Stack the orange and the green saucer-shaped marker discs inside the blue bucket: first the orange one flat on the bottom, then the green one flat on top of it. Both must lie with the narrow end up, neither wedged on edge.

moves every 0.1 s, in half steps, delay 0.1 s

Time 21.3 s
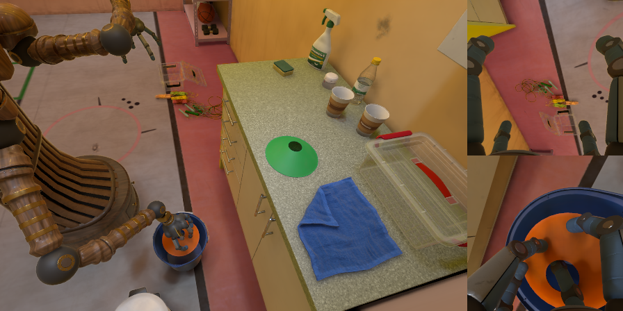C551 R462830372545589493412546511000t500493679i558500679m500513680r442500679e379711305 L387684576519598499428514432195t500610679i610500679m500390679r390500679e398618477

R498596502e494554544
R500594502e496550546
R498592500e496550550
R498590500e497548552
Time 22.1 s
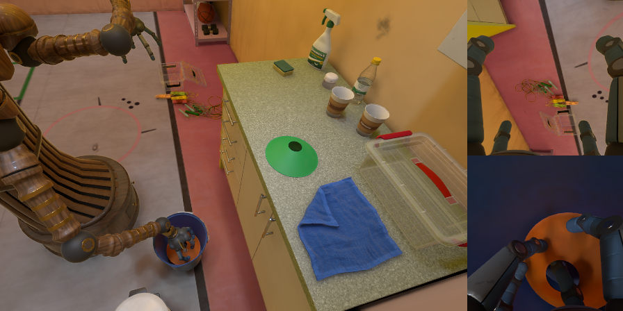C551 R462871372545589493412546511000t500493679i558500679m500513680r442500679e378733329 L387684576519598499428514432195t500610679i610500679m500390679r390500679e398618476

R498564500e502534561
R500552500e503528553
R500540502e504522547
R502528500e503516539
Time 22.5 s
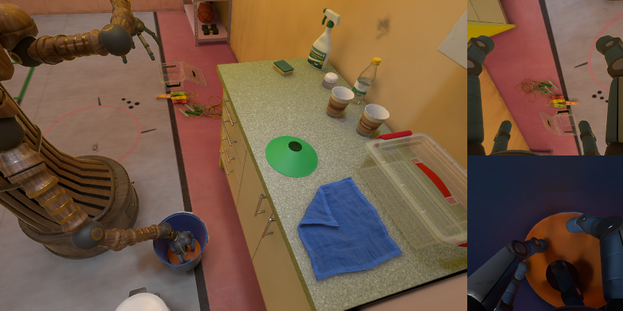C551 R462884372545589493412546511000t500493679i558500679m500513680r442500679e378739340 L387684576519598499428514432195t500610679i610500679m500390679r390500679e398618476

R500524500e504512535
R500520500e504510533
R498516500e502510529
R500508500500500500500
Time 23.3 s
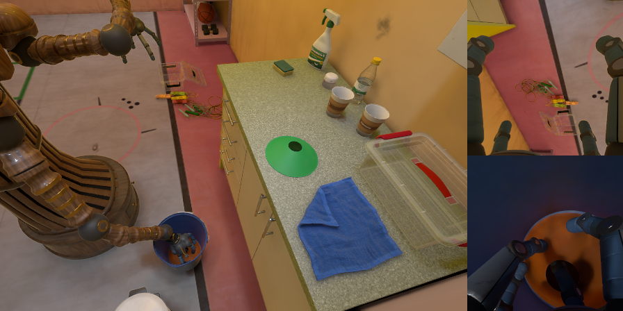C551 R462890372545589493412546511000t500493679i558500679m500513680r442500679e379741347 L386684576519598499428514432195t500610679i610500679m500390679r390500679e398618476

hold
hold
Rt500495502m500503501
Rt500495502m500503501
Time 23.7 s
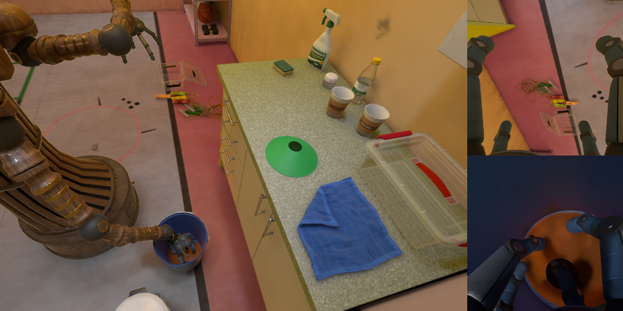C551 R462890372545589493412546511009t500488681i558500679m500516681r442500679e379741347 L386684576519598499428514432195t500610679i610500679m500390679r390500679e398618476

Rt500495501m500502500
Rt500495501m500503500
Rt500497500
Rt500494502m500501500
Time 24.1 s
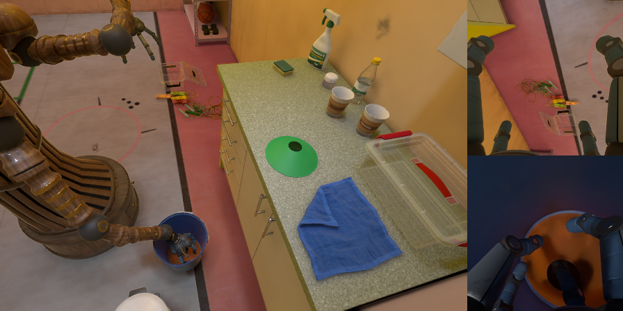C551 R462890372545589493412546511017t500482682i558500679m500518681r442500679e379741347 L386684576519598499428514432195t500610679i610500679m500390679r390500679e398618476

Rt500493502m500499499
Rt500493502m500497498
Rt500493502m500495498
R498498500500500500500t500493502m500494498
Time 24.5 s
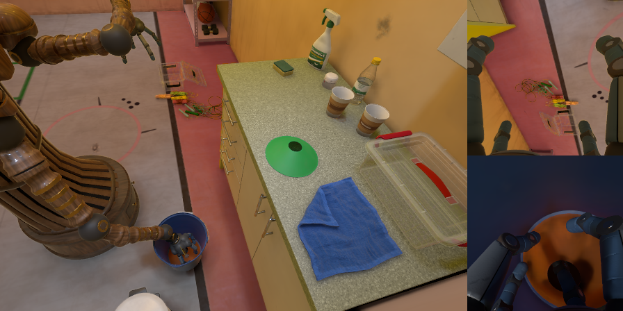C551 R462890372545589493412546511024t500474685i558500679m500517680r442500679e379741347 L387684576519598499428514432195t500610679i610500679m500390679r390500679e398618476

R492498501503500510500t500493502m500494498e514490498
R486496502505500523500t500494501m500495498e531480496
R483490504505500525500t500495501m500500499e536474491
R479484505503500521500t500500499m500503501
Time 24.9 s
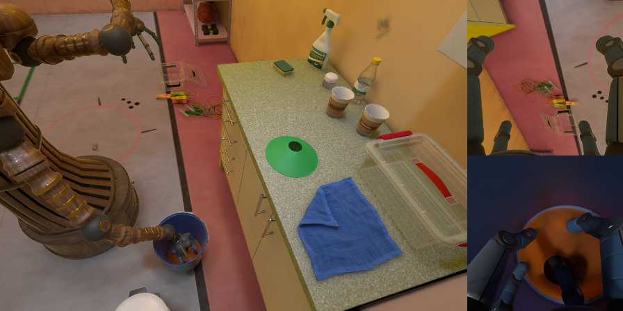C551 R459890373534594495407534512026t500466687i558500679m500512678r442500679e383738345 L387684576519598499428514432195t500610679i610500679m500390679r390500679e398618476

R479482503502500514500t500503498m500503500
R479480503m500503500
R478478501t500503498m500503500
R475474503t500503498
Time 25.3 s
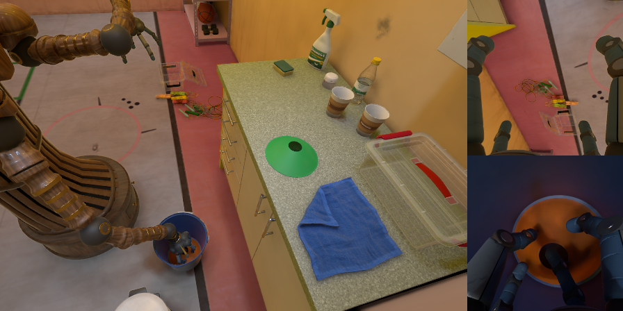C551 R454886374528596496405528513026t500469684i558500679m500515678r442500679e384735339 L387684576519598499428514432195t500610679i610500679m500390679r390500679e398618476

R478470501t500503498
R482466502500500498500t500504498
R490460501499500496500t500504498
R498456500499500496500t500504498
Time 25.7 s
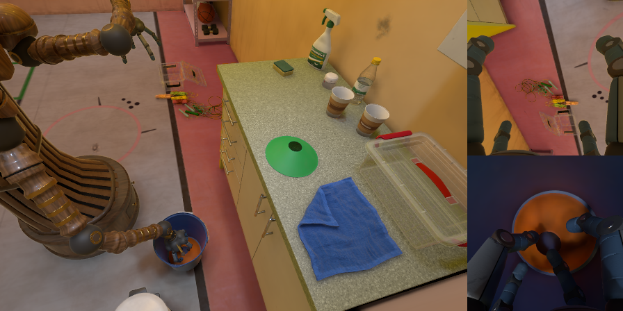C551 R450878374530595496405530512023t500474682i558500679m500517679r442500679e379733330 L386684576519598499428514432195t500610679i610500679m500390679r390500679e398618476

R502466498t500503498
R500486500500500498500t500502498
hold
hold
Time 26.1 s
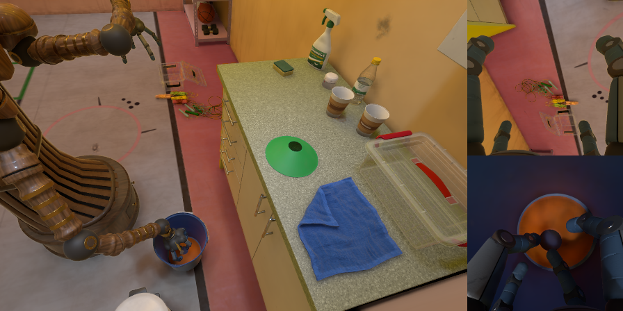C551 R451874374531595496406531513020t500477679i558500679m500517679r442500679e378731327 L387684576519598499428514432195t500610679i610500679m500390679r390500679e398618476

hold
hold
hold
R500500500
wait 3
R500496500 L498498502
R500490500e503492504 L498492502e502496500
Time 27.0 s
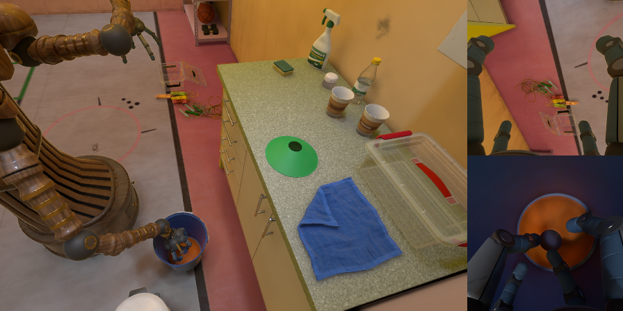C551 R451874374531595496406531512020t500477679i558500679m500517679r442500679e379731327 L387684576519598499428514432195t500610679i610500679m500390679r390500679e398618476

R500480500e503482504 L498482500e502484500
R500470500e501472504 L498472500e500474500
R500460500e502464502 L498462502e500466500
R500452500e502458500 L498454502e500460500
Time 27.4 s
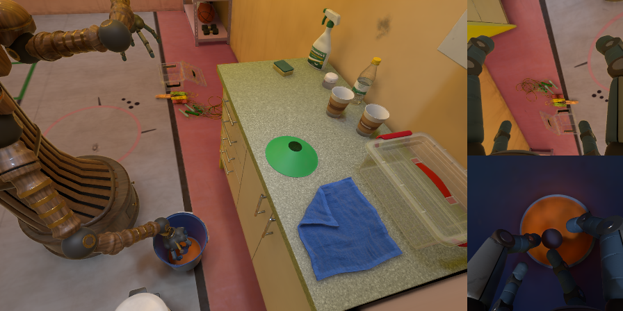C551 R451868374531595496406531512020t500477679i558500679m500517679r442500679e379725327 L387678576519598499428514432195t500610679i610500679m500390679r390500679e398612476

R498444500e502454496 L498446502e500456500
R498450502e502456500 L498452502e500458500
R500454500e504458502 L496456501e500460500
R500456500e504460502 L498458502e500462500
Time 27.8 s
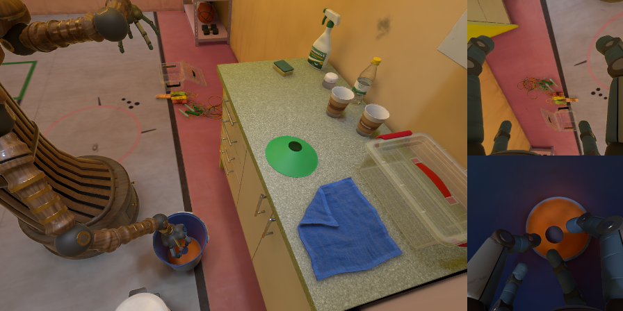C551 R451858374531595496406531512020t500477679i558500679m500517679r442500679e379715326 L387667576519598499428514432195t500610679i610500679m500390679r390500679e398602476

R500458500e503462504 L498460500e500464500
R498460502e503462504 L498462500e500464500
R498460502e503462504 L498462502e502464500
R500458500e501460504 L498460502e502462500
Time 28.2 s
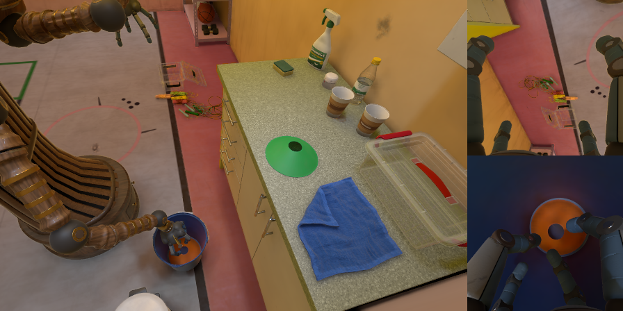C551 R451849374531595496406531513020t500477679i558500679m500517679r442500679e379706325 L387658576519598499428514432195t500610679i610500679m500390679r390500679e398593476

R500456500e501460504 L496458501e500460500
R500458500e503460504 L496460501e500462500
R498458500e503462504 L498460502e502464500
R498458500e501460504 L498460502e502464500
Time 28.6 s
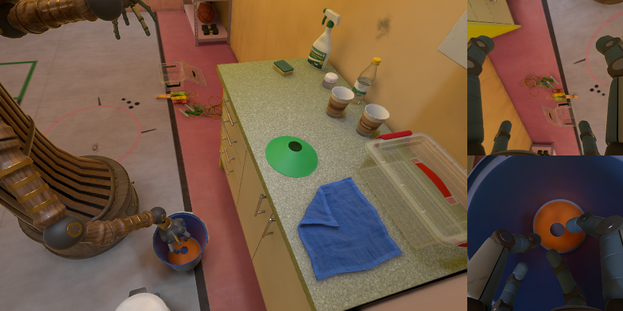C551 R451840374531595496406531513020t500477679i558500679m500517679r442500679e379697326 L387649576519598499428514432195t500610679i610500679m500390679r390500679e398584476

R500456500e502458502 L498456502e500460500
R500456500e503460504 L498458502e500462500
R498458500e503460504 L498460500e500462500
R498458500e503460504 L496460499e500462500
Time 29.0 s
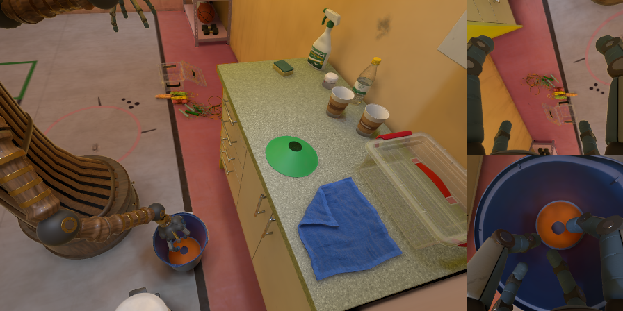C551 R451830374531595496406531513020t500477679i558500679m500517679r442500679e379688326 L387640576519598499428514432195t500610679i610500679m500390679r390500679e398575476

R500456502e503460504 L496458501e500462500
R500458502e503462504 L498460502e502462500
R498464500e503464508 L498466502e502466500
R498474500e502470512 L498476502e502472500
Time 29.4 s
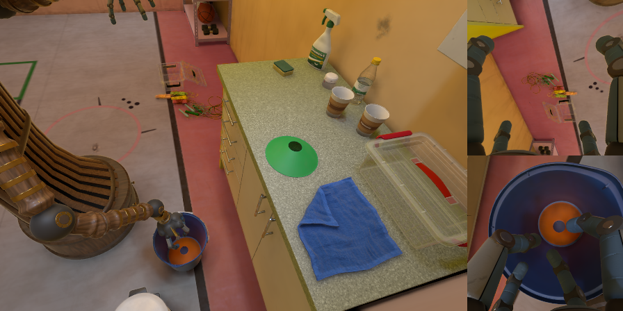C551 R451822374531595496406531513020t500477679i558500679m500517679r442500679e379679326 L387631576519598499428514432195t500610679i610500679m500390679r390500679e398566476

R500484502e503484510 L498488502
R500494502e503496506 L498496502
Re502502502
hold
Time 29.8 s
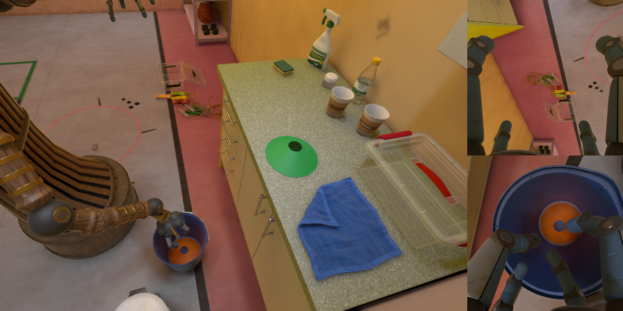C551 R451821374531595496406531512020t500477679i558500679m500517679r442500679e379677327 L387630576519598499428514432195t500610679i610500679m500390679r390500679e398564476

hold
hold
R506482499 L496498501
R516462498
R527438497498500498500
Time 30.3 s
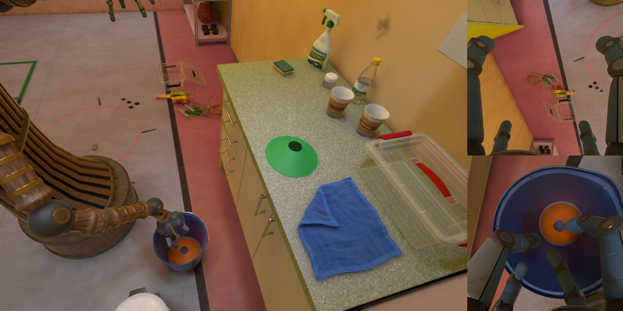C551 R452818374531595496406531513020t500477679i558500679m500517679r442500679e380675325 L387630576519598499428514432195t500610679i610500679m500390679r390500679e398564476

R531418498499500494500
R528404500499498490500e496464453
R522396501498498486500
R522394503498500484500
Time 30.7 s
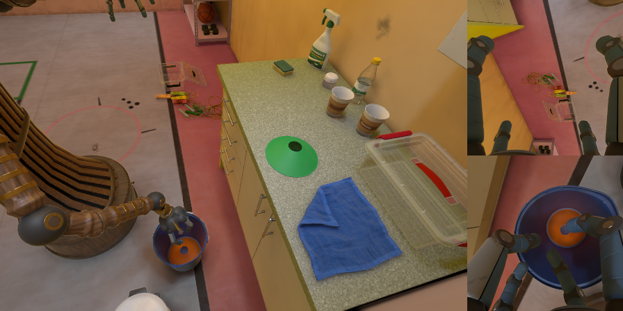C551 R458803373535593495407536512020t500477679i558500679m500517679r442500679e380669318 L387630576519598499428514432195t500610679i610500679m500390679r390500679e398564476

R526394505498500484500
R529394506498500484500e494470467
R529396506498500486500e496472471
R531398506498500486500e503470476
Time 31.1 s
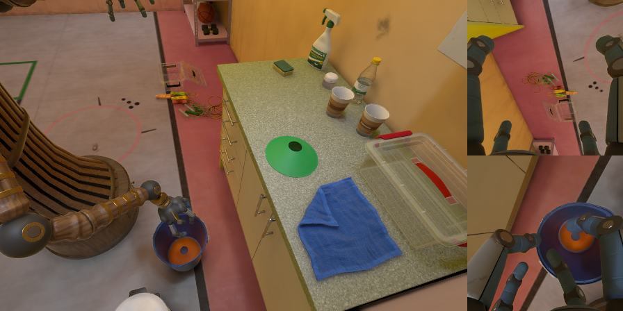C551 R465777374547588494413548511020t500477679i558500679m500517679r442500679e377660307 L387630576519598499428514432195t500610679i610500679m500390679r390500679e398564477

R535396507498498486500e509468479
R535396509500498488500e512466481
R535396509500500488500e516464484
R535396509499500490500e520464486
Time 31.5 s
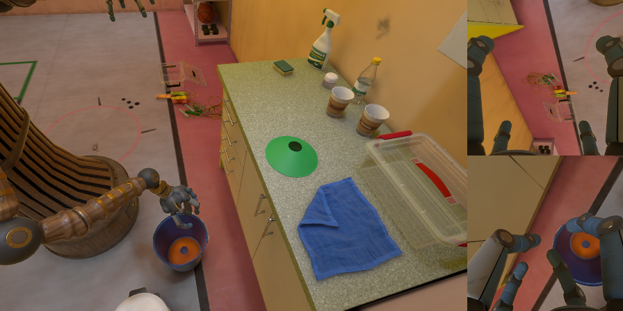C551 R473754375555583494418556510020t500477679i558500679m500517679r442500679e379652302 L387630576519598499428514432195t500610679i610500679m500390679r390500679e398564477

R535396509499498490500e522460487
R533396506497498492500e524458489
R531396508499500492500
R531396508499500492500
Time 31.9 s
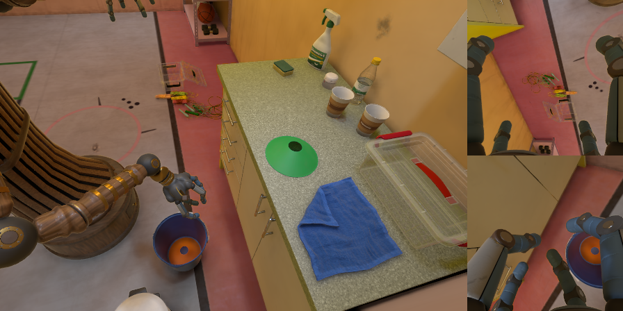C551 R481731377561579493421561508020t500477679i558500679m500517679r442500679e383643298 L387630576519598499428514432195t500610679i610500679m500390679r390500679e398564477

R531394506499498494500
R533394508499498496500
R531396506499500496500e529454498
R531396508501500494500e525456497
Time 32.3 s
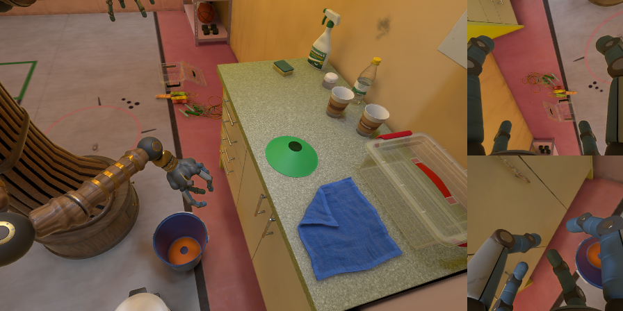C551 R488708378564576493424565507020t500477679i558500679m500517679r442500679e389631296 L387630576519598499428514432195t500610679i610500679m500390679r390500679e398564477

R531396508e528448500
R531394506499498496500
R531396506
R535398509501500496500
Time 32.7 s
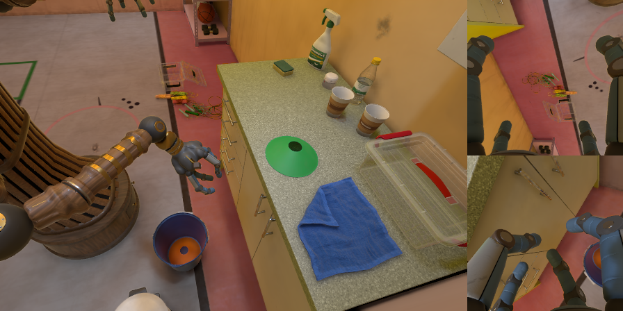C551 R495686379567574493426567507020t500477679i558500679m500517679r442500679e395618296 L387630576519598499428514432195t500610679i610500679m500390679r390500679e398564477

R539398509501500496500
R543400510
R547402512
R553404515
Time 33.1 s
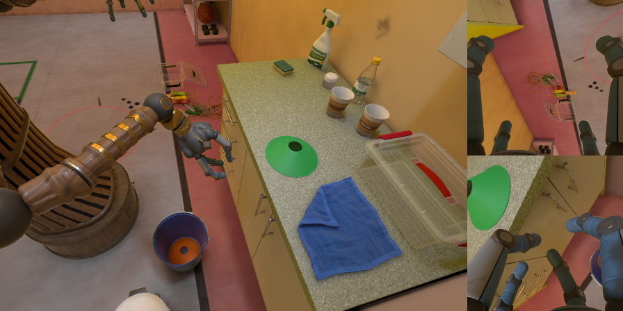C551 R505664381568573494427568507020t500477679i558500679m500517679r442500679e402605299 L387630576519598499428514432195t500610679i610500679m500390679r390500679e398564477

R558408518500498500500
R566416519
R574426520500498502500
R583440525499498504500
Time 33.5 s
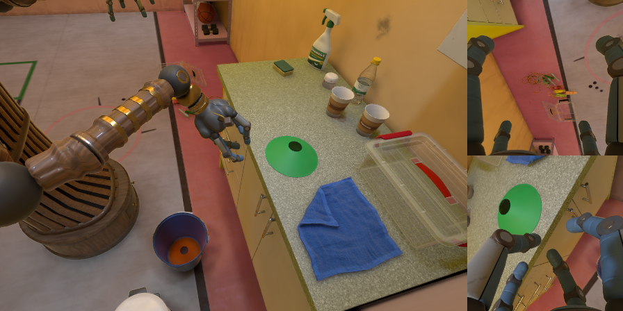C551 R519645385567574494426567506020t500477679i558500679m500517679r442500679e411594307 L387630576519598499428514432195t500610679i610500679m500390679r390500679e398564476

R591452528499500506500
R597470529501500508500
R599482527501498510500
R594498522501498510500
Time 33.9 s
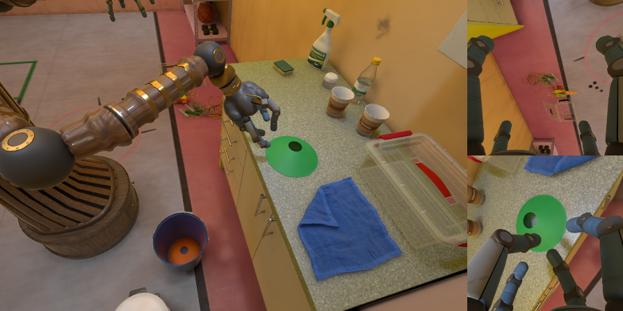C551 R540637390561579495421561506020t500477679i558500679m500517679r442500679e424589324 L387630576519598499428514432195t500610679i610500679m500390679r390500679e398564476

R588510520501500510500e554500600
R577524514500500512500e547504601
R565534509500500512500
R554542503500500512500
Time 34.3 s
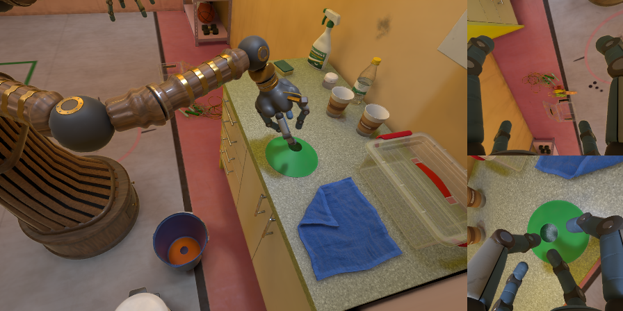C551 R559641394552585497415552506020t500477679i558500679m500517679r442500679e434590345 L387630576519598499428514432195t500610679i610500679m500390679r390500679e398563476

R538538501499500508500
R520528499499502504500
R506514497
R498502498498500500500
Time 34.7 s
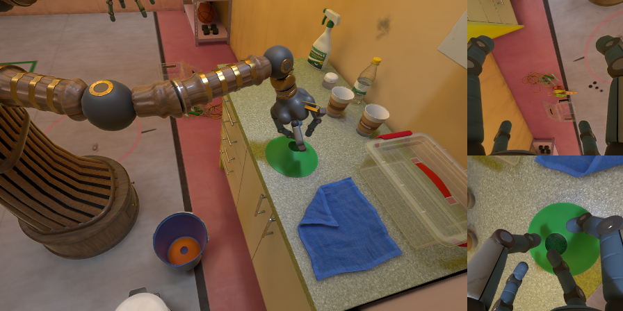C551 R567648395546589497412546506020t500477679i558500679m500517679r442500679e437592356 L387630576519598499428514432195t500610679i610500679m500390679r390500679e398563476

hold
L498500502
hold
hold
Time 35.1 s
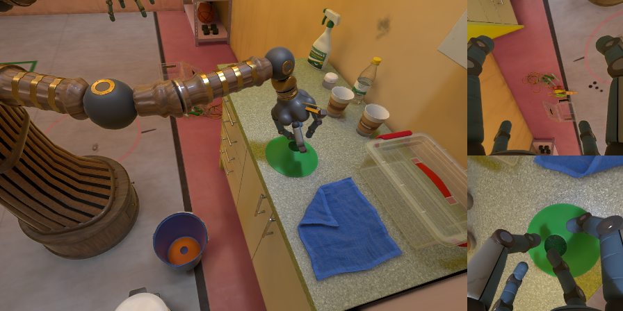C551 R567648394546589497412546506020t500477679i558500679m500517679r442500679e437592356 L387630576519598499428514432195t500610679i610500679m500390679r390500679e398563476

hold
R494496501
hold
R496498501
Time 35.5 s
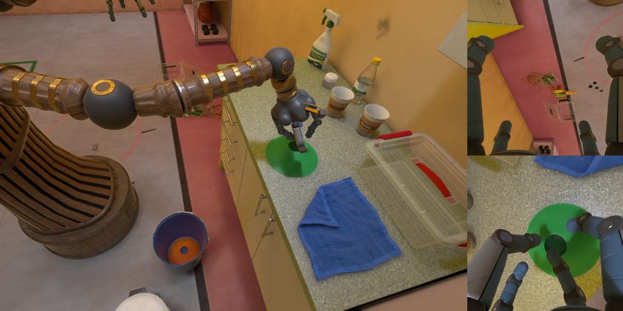C551 R567648394546589497412546506020t500477679i558500679m500517679r442500679e437592356 L387630576519598499428514432195t500610679i610500679m500390679r390500679e398563476

hold
hold
R500502500500500502500
R504510501501500508500
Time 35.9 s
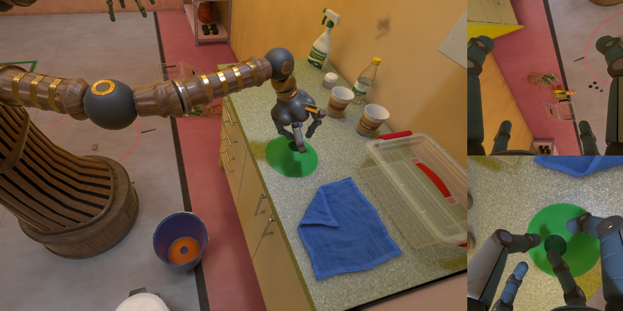C551 R567649394546589497411546506020t500477679i558500679m500517679r442500679e438592357 L387630576519598499428514432195t500610679i610500679m500390679r390500679e398563476

R506522501
R510530501
R510530499500500502500
R508524501
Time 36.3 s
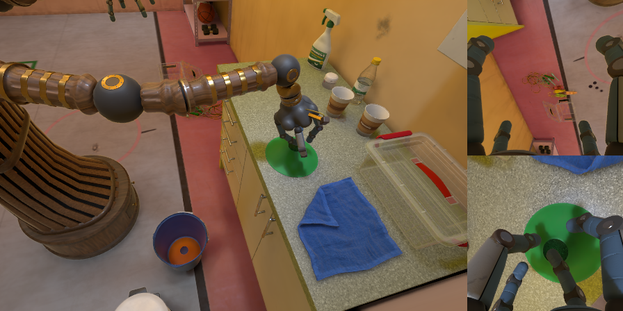C551 R570656394542591497409542506020t500477679i558500679m500517679r442500679e439594367 L387630576519598499428514432195t500610679i610500679m500390679r390500679e398563476

R506520501500500502500
R502518500
R490510503500502502500
R472504500499502506500
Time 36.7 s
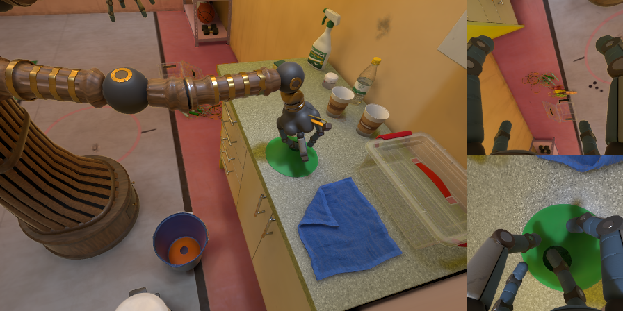C551 R571660394540592497408540506020t500477679i558500679m500517679r442500679e440596373 L387630576519598499428514432195t500610679i610500679m500390679r390500679e398563476

R466500502499500508500
R470500500501500508500
R487504504
R504510501500500498500
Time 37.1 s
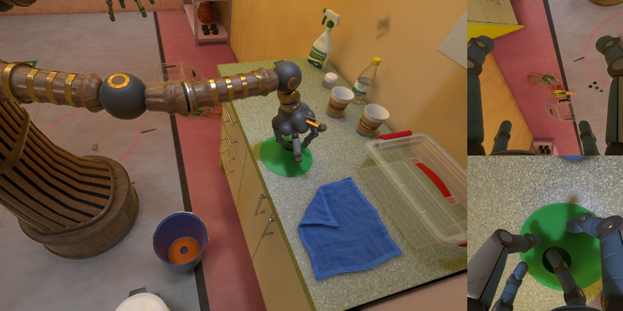C551 R567661394535594498407535507020t500477679i558500679m500517679r442500679e440596369 L387630576519598499428514432195t500610679i610500679m500390679r390500679e398563476

R514514502499500494500
R518512500499500492500
R510506499499500494500
R500500500499500496500
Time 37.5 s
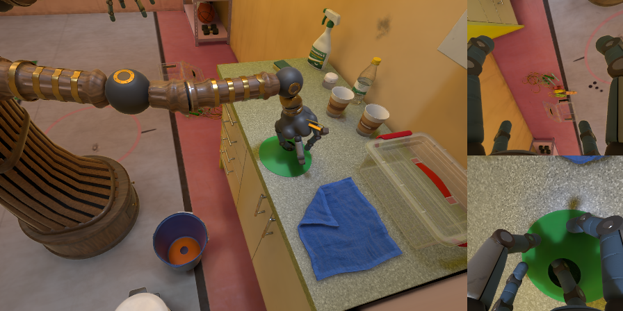C551 R571664394539592498408539506020t500477679i558500679m500517679r442500679e440598375 L387630576519598499428514432195t500610679i610500679m500390679r390500679e398563476

hold
hold
hold
hold
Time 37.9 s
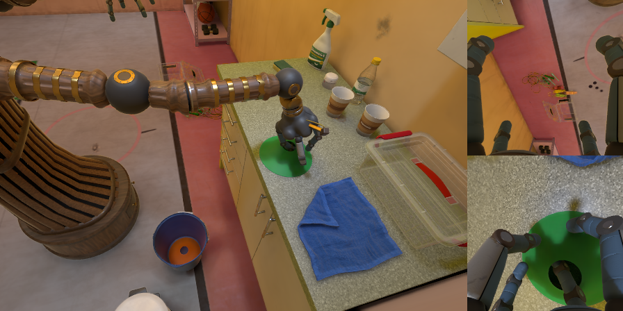C551 R572664394540592497408540506020t500477679i558500679m500517679r442500679e440598376 L387630576519598499428514432195t500610679i610500679m500390679r390500679e398563476

R490496501
R488496502
R488496500
hold
hold
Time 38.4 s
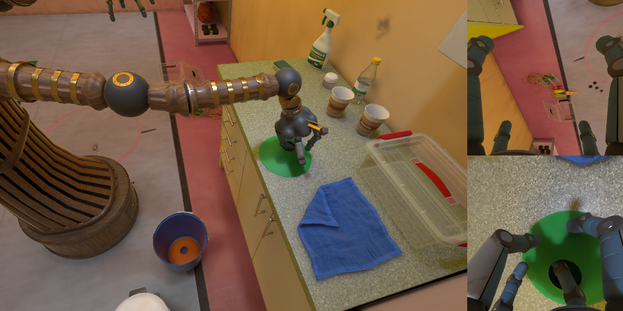C551 R571664394540592497408540506020t500477679i558500679m500517679r442500679e440598373 L387630576519598499428514432195t500610679i610500679m500390679r390500679e398563476

hold
Rt500505500m500497500
hold
Rt500505500
Rt500505499m500497499
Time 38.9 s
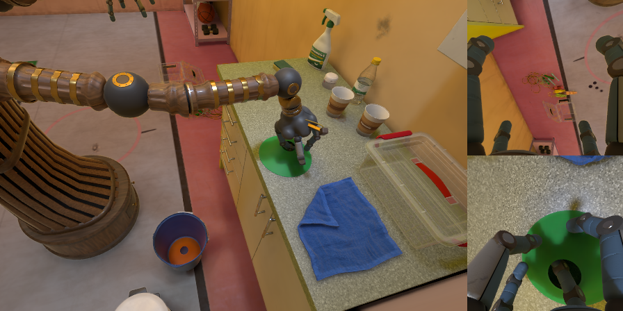C551 R571664394540592497408540506014t500482679i558500679m500515679r442500679e440598373 L387630576519598499428514432195t500610679i610500679m500390679r390500679e398563476

Rt500505499m500496499
Rt500505499m500496499
Rt500505499m500496499
Rt500505499m500495498
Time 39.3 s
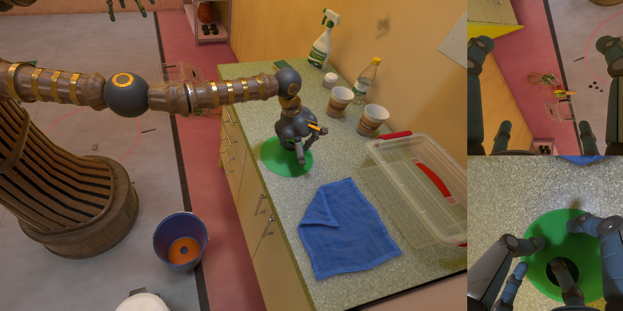C551 R571664394540592497408540506006t500487678i558500679m500512679r442500679e440598373 L387630576519598499428514432195t500610679i610500679m500390679r390500679e398563476

Rt500505499m500494497
Rt500505499
Rt500505499m500494497
Rt500506498
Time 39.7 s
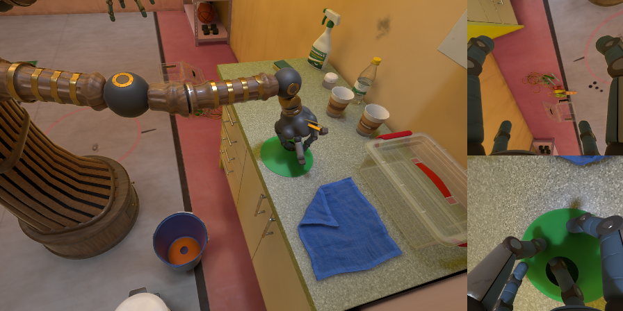C551 R571664394540592497408540506002t500490679i558500679m500511679r442500679e440598373 L387630576519598499428514432195t500610679i610500679m500390679r390500679e398563476

Rt500509496
Rt500512493
R492492501
R492480501
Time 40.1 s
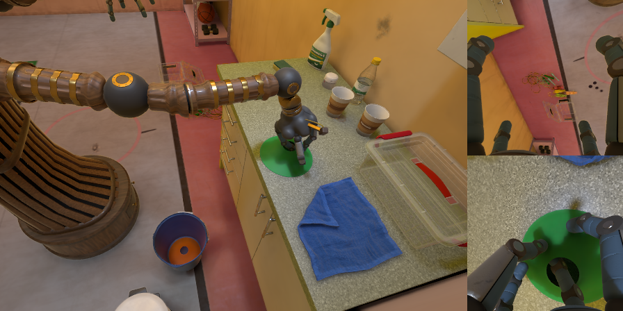C551 R571664394540592497408540506000t500494678i558500679m500513680r442500679e440598373 L387630576519598499428514432195t500610679i610500679m500390679r390500679e398563476

R490462501500500498500
R484446502501500496500
R480438501501500494500e496474457
R476440501501500492500
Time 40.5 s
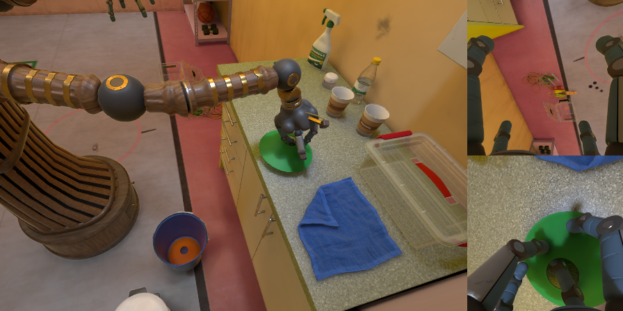C551 R569654394542591497410543506000t500495677i558500679m500513680r442500679e439594363 L387630576519598499428514432195t500610679i610500679m500390679r390500679e398563476

R474452501499500492500
R480466501499500494500
R486480502
hold
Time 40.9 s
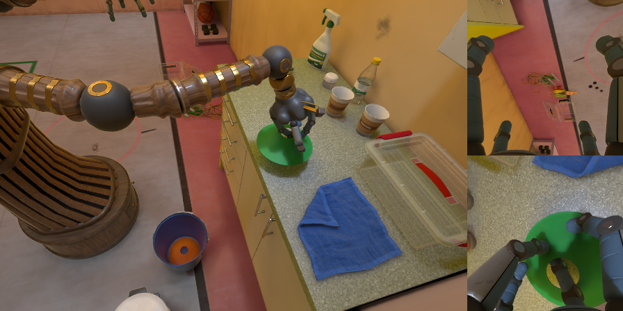C551 R565646394547588496412547506000t500495677i558500679m500513680r442500679e437591353 L387630576519598499428514432195t500610679i610500679m500390679r390500679e398564476

hold
hold
hold
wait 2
R500496500
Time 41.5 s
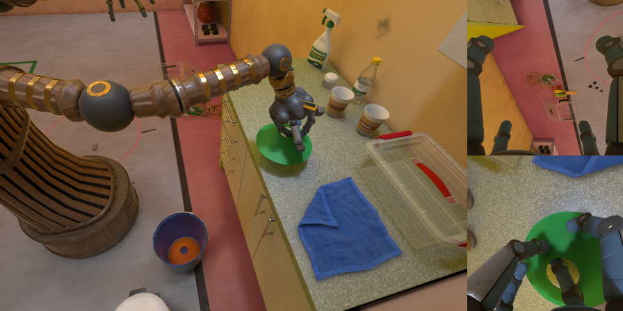C551 R565646394546589496412547506000t500495677i558500679m500513680r442500679e437591353 L387630576519598499428514432195t500610679i610500679m500390679r390500679e398564476

hold
hold
hold
hold
R478496497501500496500
